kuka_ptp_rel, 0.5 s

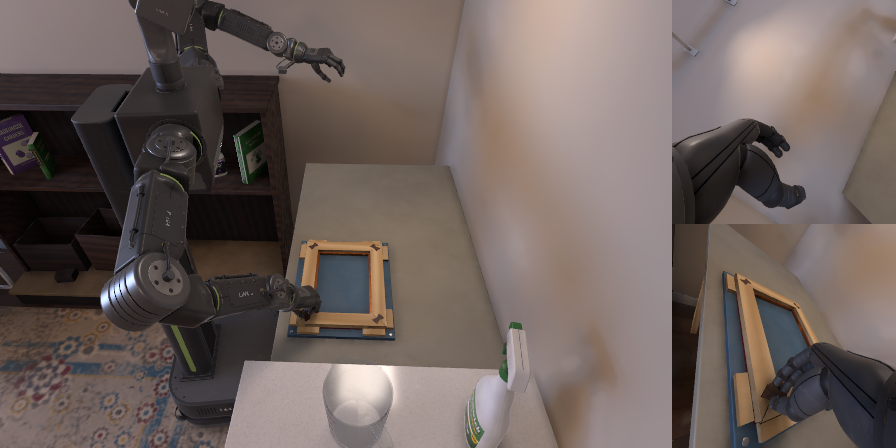R joints 74 89 -126 125 14 -15 49, 339 -300 37, 1 1 -100, 81 59 1, 8, tips 12 27 104, 20 47 105, 5 48 105, -9 36 47, -18 35 43. L joints 34 118 -44 130 134 4 -47, 484 367 380, 63 0 -78, -68 47 -56, 45, tips 12 -10 104, 20 -68 105, 5 -68 105, -9 -33 56, -18 -33 50. Torso joints 813. Base. Camera 363 -919 881, 7 74 -66, 99 -10 -1

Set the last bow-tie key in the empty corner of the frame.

R: PTP_REL {A1 -1.38, A2 -0.48, A3 0.93, A4 -0.44, A5 -1.87, A6 0.13, A7 1.88}
R: GRIP(0.0)
